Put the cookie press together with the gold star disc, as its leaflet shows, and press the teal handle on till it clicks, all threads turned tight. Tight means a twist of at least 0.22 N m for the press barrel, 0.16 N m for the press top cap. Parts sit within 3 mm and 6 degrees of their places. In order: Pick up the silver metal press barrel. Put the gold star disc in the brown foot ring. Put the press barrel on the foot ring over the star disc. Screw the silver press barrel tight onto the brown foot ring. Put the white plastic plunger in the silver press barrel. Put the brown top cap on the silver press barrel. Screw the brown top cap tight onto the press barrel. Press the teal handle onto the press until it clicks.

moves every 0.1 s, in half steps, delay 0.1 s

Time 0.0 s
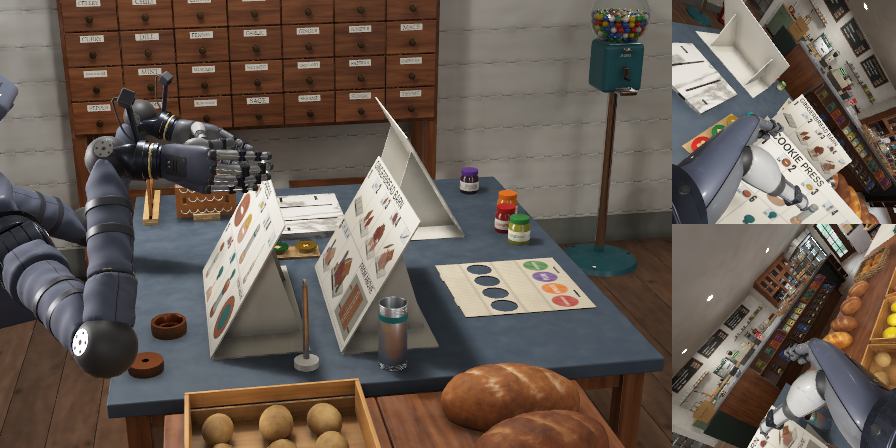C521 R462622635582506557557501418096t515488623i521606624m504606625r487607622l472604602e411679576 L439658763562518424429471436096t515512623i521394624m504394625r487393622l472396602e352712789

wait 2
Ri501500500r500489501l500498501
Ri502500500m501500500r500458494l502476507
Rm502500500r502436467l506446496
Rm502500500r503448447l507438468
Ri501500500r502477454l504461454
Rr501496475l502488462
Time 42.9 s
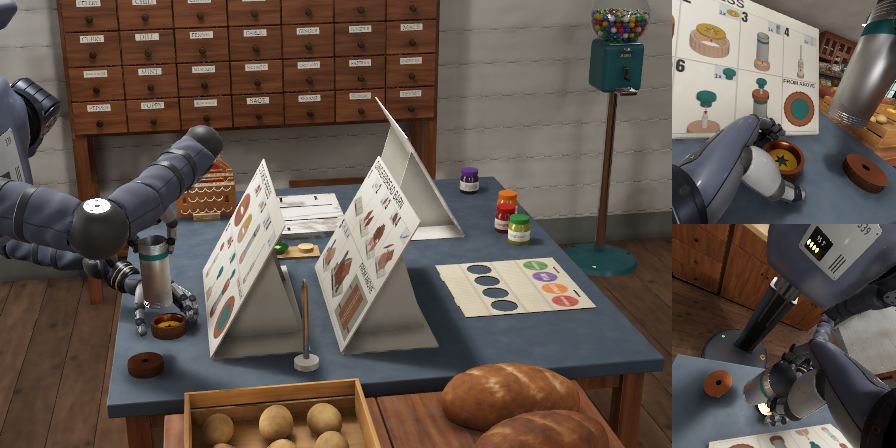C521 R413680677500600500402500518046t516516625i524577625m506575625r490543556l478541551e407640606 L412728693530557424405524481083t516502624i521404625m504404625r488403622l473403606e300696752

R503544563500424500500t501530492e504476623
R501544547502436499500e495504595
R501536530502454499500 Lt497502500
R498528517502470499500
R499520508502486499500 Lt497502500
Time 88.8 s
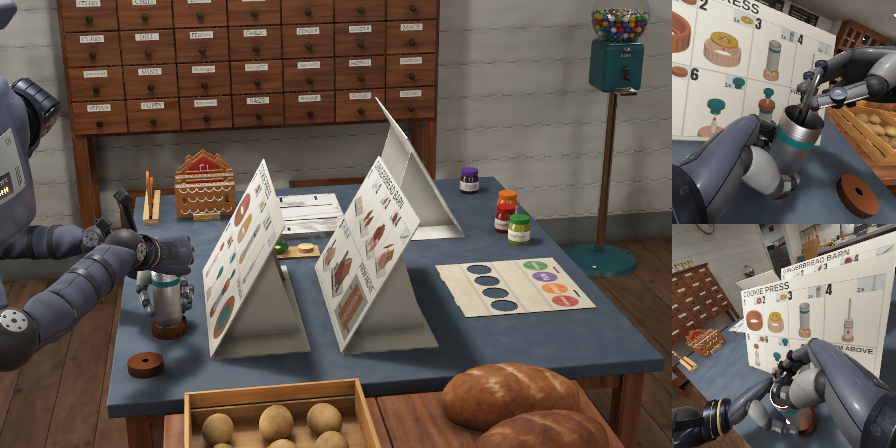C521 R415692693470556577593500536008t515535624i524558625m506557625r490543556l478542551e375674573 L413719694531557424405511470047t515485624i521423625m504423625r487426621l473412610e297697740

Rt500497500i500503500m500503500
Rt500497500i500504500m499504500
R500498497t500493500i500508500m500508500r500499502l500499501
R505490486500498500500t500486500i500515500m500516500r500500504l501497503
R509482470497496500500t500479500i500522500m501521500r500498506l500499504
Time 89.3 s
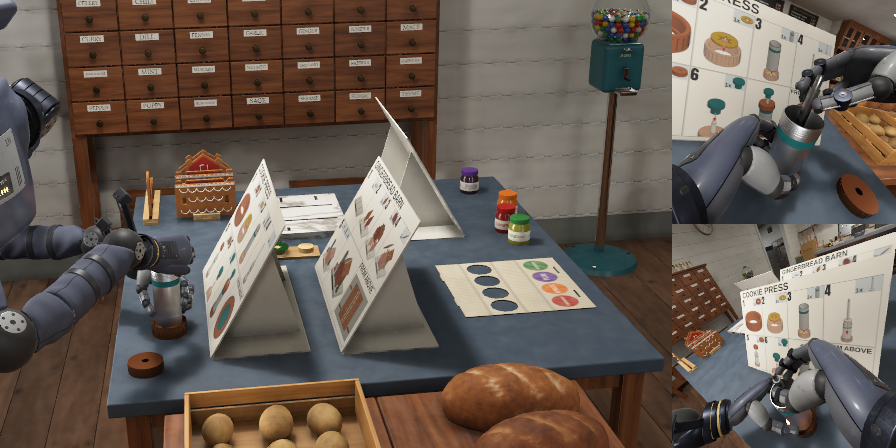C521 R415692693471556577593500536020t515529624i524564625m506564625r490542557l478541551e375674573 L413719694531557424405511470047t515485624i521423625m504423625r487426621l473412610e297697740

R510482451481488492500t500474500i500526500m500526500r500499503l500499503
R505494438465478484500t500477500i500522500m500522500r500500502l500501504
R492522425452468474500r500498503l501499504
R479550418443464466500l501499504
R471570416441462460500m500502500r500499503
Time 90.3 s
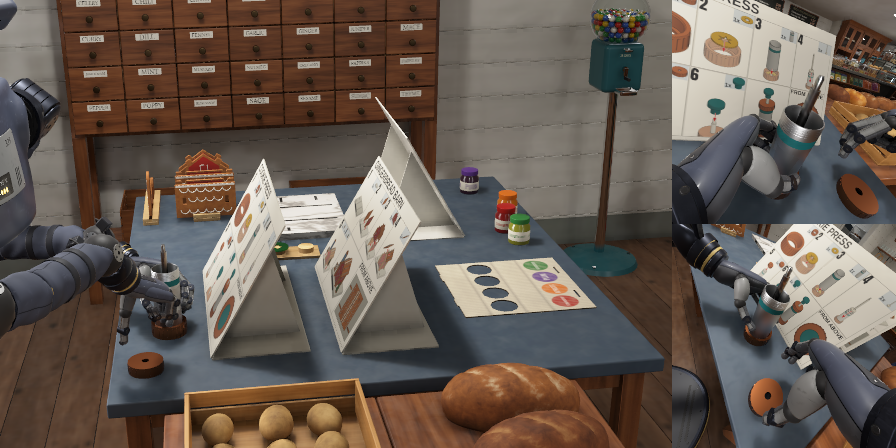C521 R408715657493600506565500576084t515497625i524596625m506596625r490540566l479539559e373655559 L413719694531557424405511470047t515485624i521423625m504423625r487426621l473412610e297697740

R496528495
R500520500498498497500
R500510500
hold
hold
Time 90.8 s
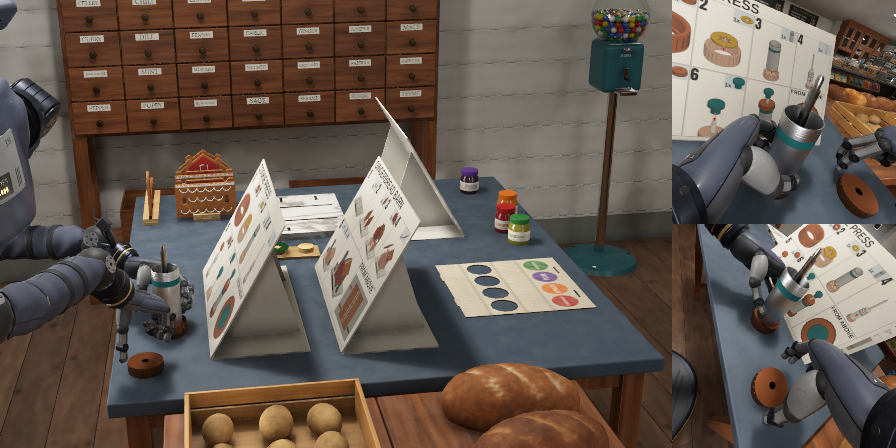C521 R408721656500600500562500579084t515497625i524596625m506596625r490540566l479539559e372659560 L413719694531557424405511470047t515485624i521423625m504423625r487426621l473412610e297697740

hold
R500510500
R500522500
R500530500
R500530500498500501500
R500528500
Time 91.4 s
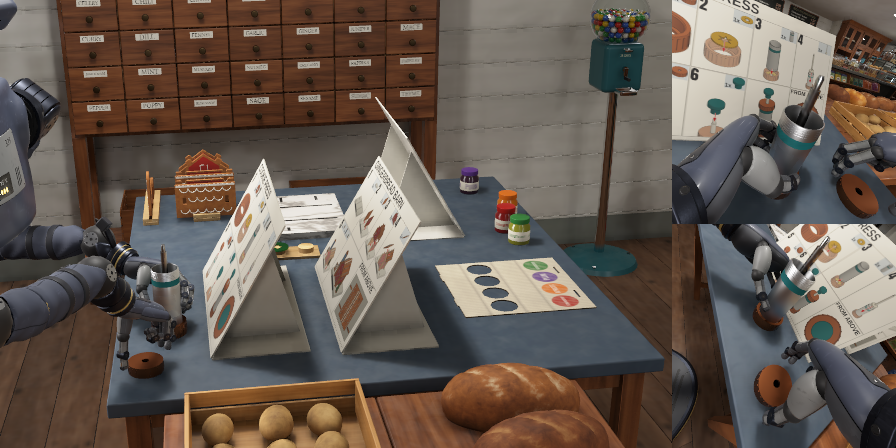C521 R408726656500600500562500579084t515497625i524596625m506596625r490540566l479539559e371662561 L413719694531557424405511470047t515485624i521423625m504423625r487426621l473412610e297697740

R500524500
R500514500
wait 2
Rt500503500i500496500m500495500
Rt500504500i500495500
Rt500504500i500495500m500495500
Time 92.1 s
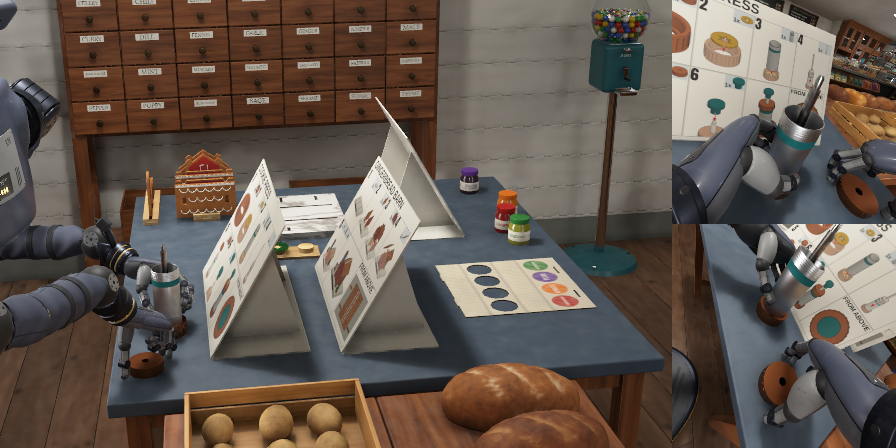C521 R408730656499600500562501579080t515499625i524594625m506594625r490540566l479539559e371663562 L413719694531557424405511470047t515485624i521423625m504423625r487426621l473412610e297697740

Rt500504500i500495500m500495500 Lt499478496m501507499r500502500
Rt500504500i500495500m500495500
Rt500504500i500495500m500495500
Rt500504500i500495500m500495500
Rt500504500i500495500m500495500
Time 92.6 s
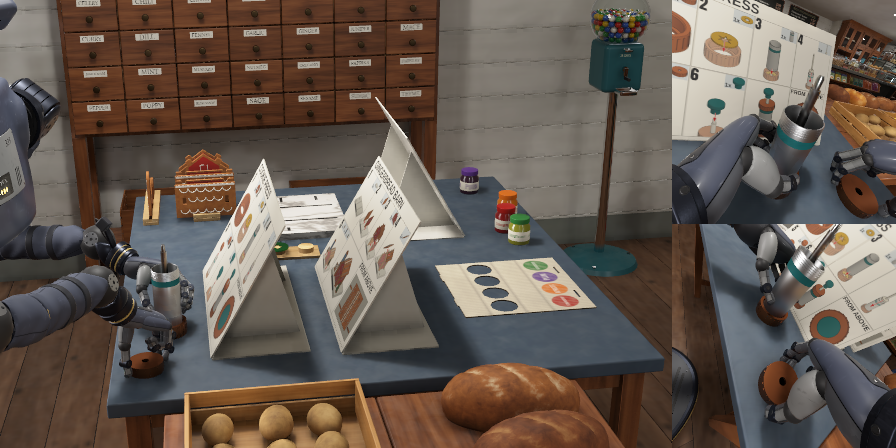C521 R408730656500600500562501579064t515506625i524585625m506585625r490540566l479539559e371663562 L413719694530557424405511470047t514485624i521423625m504422625r487426621l473412610e297697740

Rt500504500i500495500m500495500
Rt500499500i500495500m501500500
Rt500504500i500498500m500498500
Rt501514500i499495500m500495499r500501498l500501498
Rt501523498i499492499m500490498r500500497l501500497
Rt501523498i499490499
R500498500t501523497i499488499m500489498r500500497l501500498
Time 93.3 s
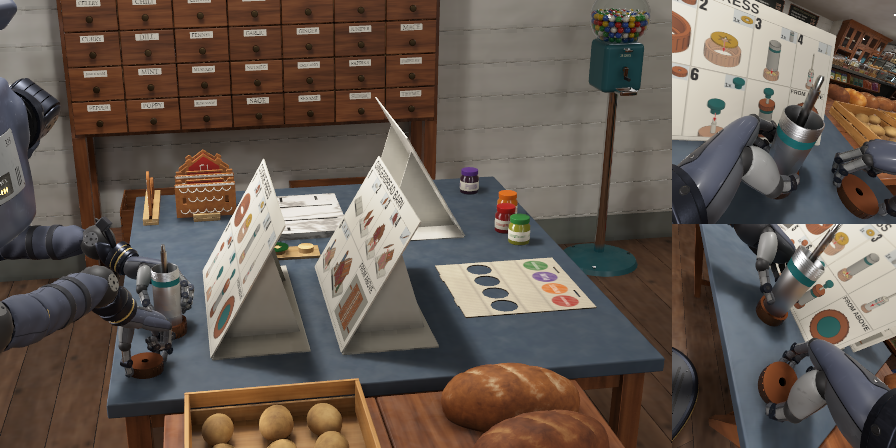C521 R408730656499600500562501579060t515508625i524582625m506583625r490540564l479539558e371663562 L413719694530557424405511470047t514485624i521423625m504422625r487426621l473412610e297697739

R500484500m500488498r500500497l500500498
R500466500500496500500l500500498
R500444503500484500500r500500497l500500498e518454491
R501428507500468500500e529434492
R501412517500448500500r500501497l500501498e544416501
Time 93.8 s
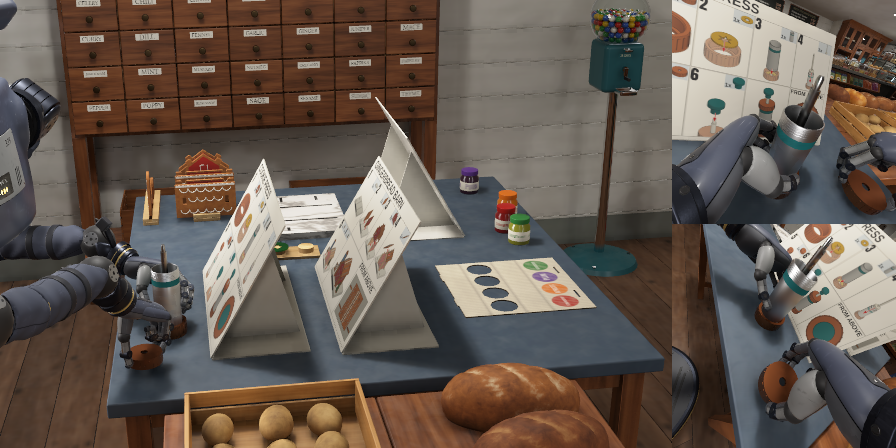C521 R408723656500600500558501581059t515508624i524582625m506582625r491540560l479539554e372659560 L413719694530557424405511470047t514485624i521423625m504422625r487426621l473412610e297697740

R501402524498432501500
R504400535498420501500
R508406542500416500500r499501499l500501499 Lt501478496i500512498m500508498
R507416548500412500500
R506424554501408502500
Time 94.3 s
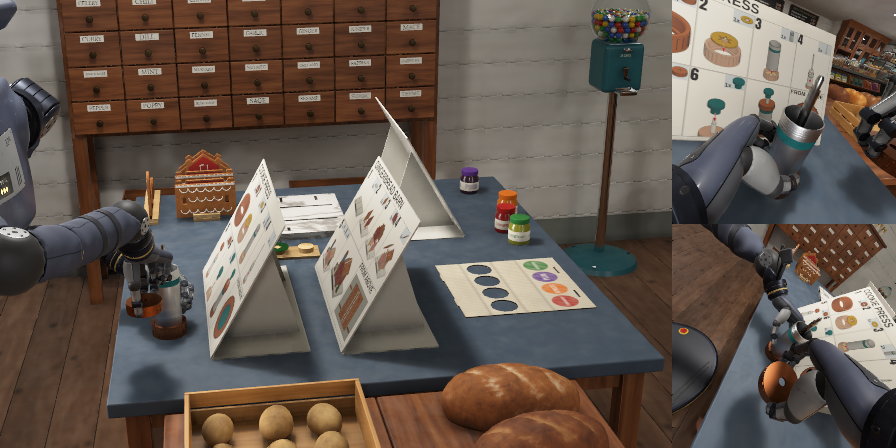C521 R409696664501600499492501600059t515508624i524582625m506582625r490541557l479541552e389636569 L413719694530557424405511470047t514485624i521423625m504422625r487426621l473412610e297697740

R506434556500408503500r500501499l500501499
R507442555498408501500
R507452555498408501500
R507458555498410501500e551482625
R507466555500410500500e540476626
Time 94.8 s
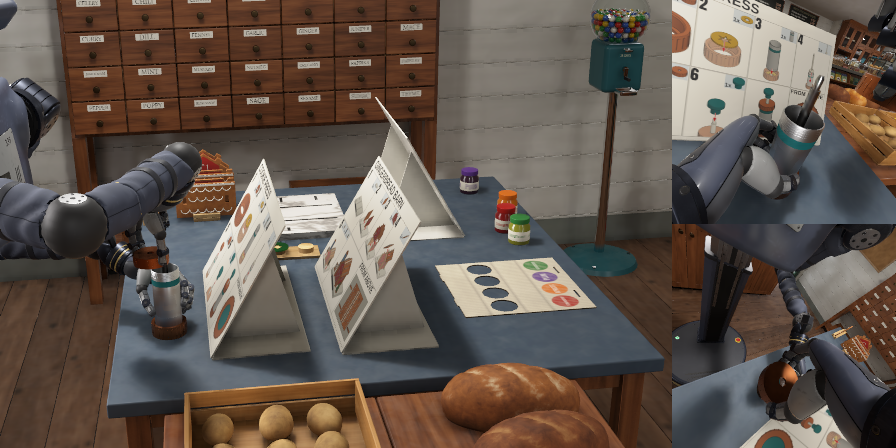C521 R411682677501600499425501567059t515508624i524582625m506582625r490542556l478542551e403635591 L413719694530557424405511470047t515485624i521423625m504422625r487426621l473412610e297697740

R506472554500410500500e529478632
R505480549498410501500e519466629
R506488544497412500500e505458620
R504498535499422498500e499472602
R504504525499432498500e494492581
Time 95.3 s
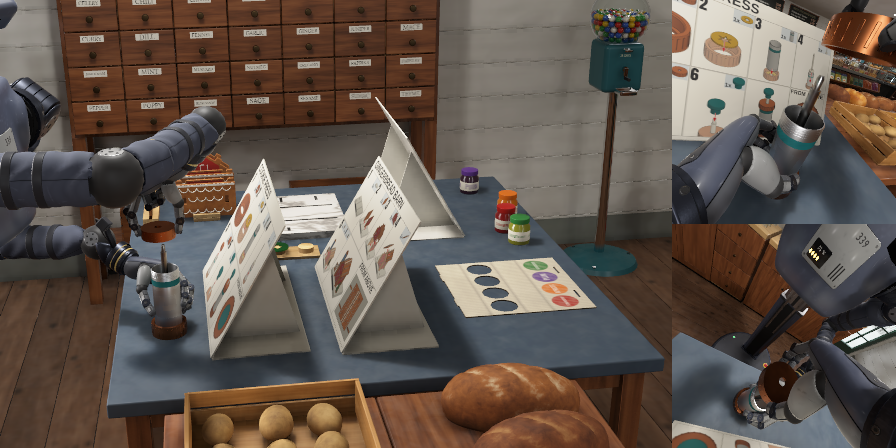C521 R412675690500600500400500490059t515508624i524582625m506582625r490542556l478542551e410627624 L413719694530557424405511470047t515485624i521423625m504423625r487426621l473412610e297697740

R503508513500450500500e494496551
R501510507500466500500
R501510502499482498500
R500510500
R500510500
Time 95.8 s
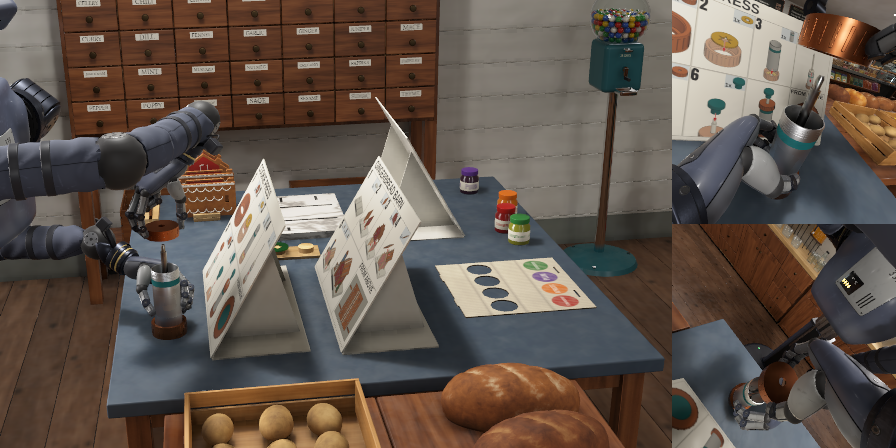C521 R413678694500600500413500450059t515508624i524582625m506582625r490542556l478542551e408626637 L413719694531557424405511470047t515485624i521423625m504423625r487426621l473412610e297697740

R500508500
R500506500
hold
hold
hold
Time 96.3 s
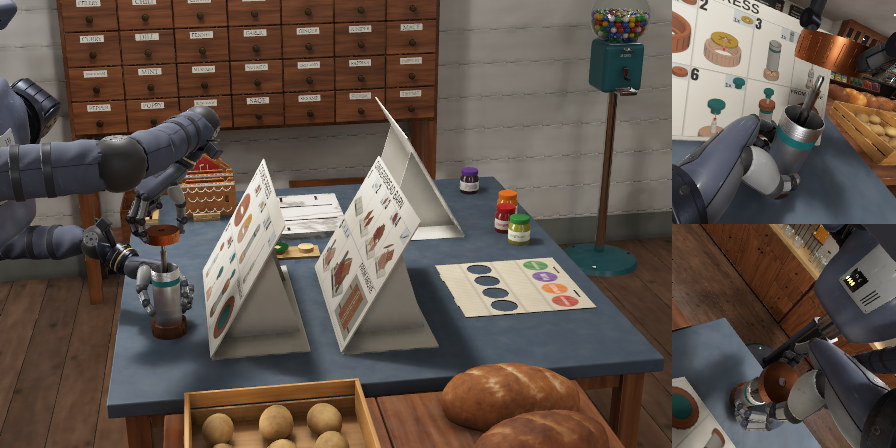C521 R413679694501600500413500451059t515508624i524582625m506582625r490542556l478542551e408627637 L413719694530557424405511470047t515485624i521423625m504423625r487426621l473412610e297697740

R499512498501498502500
R499530498502498503500t501521498i499489499m500489498r500501500
R499544498
R499552498
R500550500t501520498i499490499m500490498
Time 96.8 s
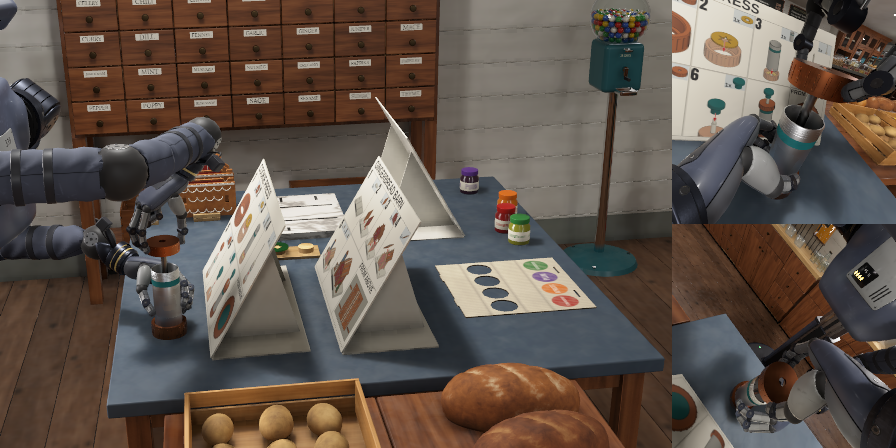C521 R413686694499600500413500450059t515508624i524582625m506582625r490543556l478542551e408631637 L413719694530557424405511470047t515485624i521423625m504423625r487426621l473412610e297697740

R500542500
R500532500e497512500
R500522500502508499500e499506493
R500512500502548499500e505510471
R500504500500592500500e507516434
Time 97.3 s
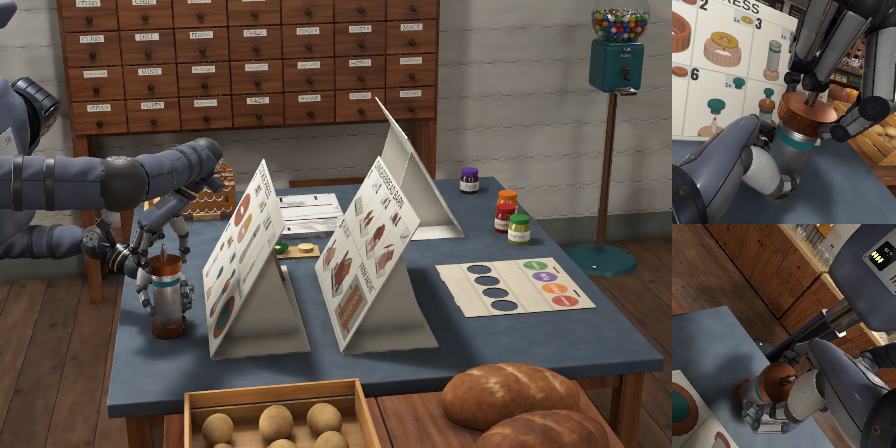C521 R413696694500600501411500455059t515508624i524582625m507582625r490543556l478542551e408636637 L413719694531557424405511470047t515485624i521423625m504423625r487426621l473412610e297696740

R500502500500614500500
R500502500500618500500e501516398
R500502500503618500500
R500502500503618500500e487502386
R502502499500616500500
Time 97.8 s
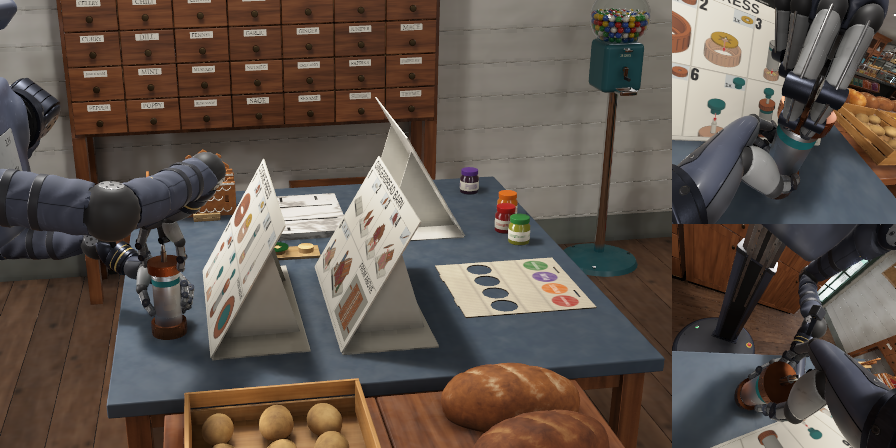C521 R413696694500600500415500553059t515508624i524582625m507582625r490543556l478542551e408640615 L413719694530557424405511471047t515485624i521423625m504422625r487426621l473412610e297697740

R502502499500612500500e483470412
R500502500503596500500e486448433
R499502498503580500500
R500502497500570500500
R499502498500566500500t503520498e495464484
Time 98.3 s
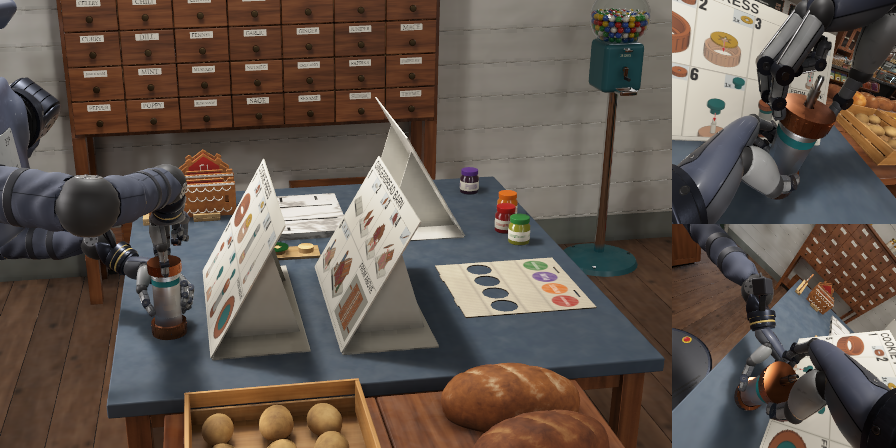C521 R413696694500600500487500599059t514508624i524582625m507582625r490543556l478542551e405630596 L413719694530557424405511471047t515485624i521423625m504422625r487426621l473412610e297697740

R499502498500566500500e495512484
R497502500500566500500e492560481
R499502498500566500500e490594490
R500502500500580500500e492598509
R500502500500598500500 Lt502478496m500507499r501503500
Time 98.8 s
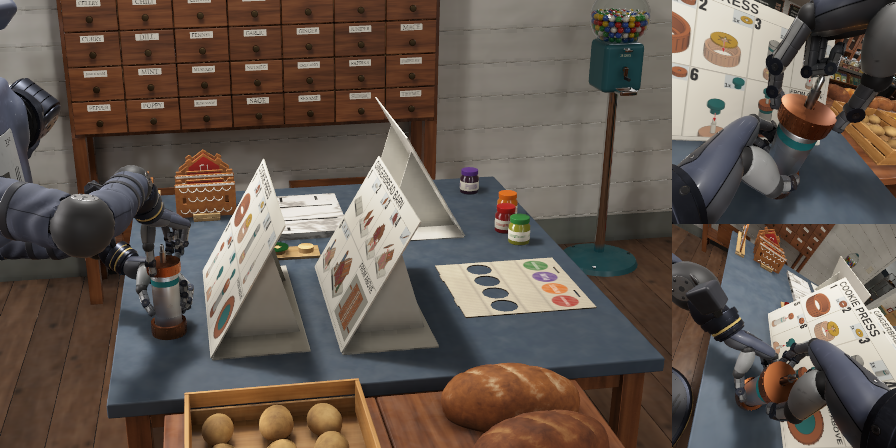C521 R413696694499600500553500585059t515508624i524582625m507582625r490543556l478542551e403642593 L413719694530557424405511471047t514485624i521423625m504423625r487426621l473412610e297697740

R498502501499608498500
R500502503499614498500
R501502502500618500500e516528609
R498502501500618500500e517500616
R497500500497588500500e510494591
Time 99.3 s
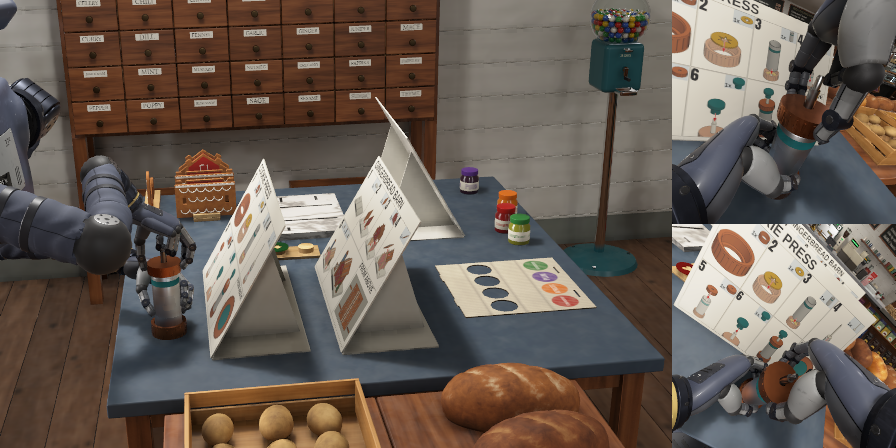C521 R413696694499600502600501509059t515508624i524582625m507582625r490543556l478542551e405651609 L413719694530557424405511471047t515485624i521423625m504423626r488426622l473412610e297697740

R498500501496542498500
R499500498497512500500
hold
hold
Rt503519498
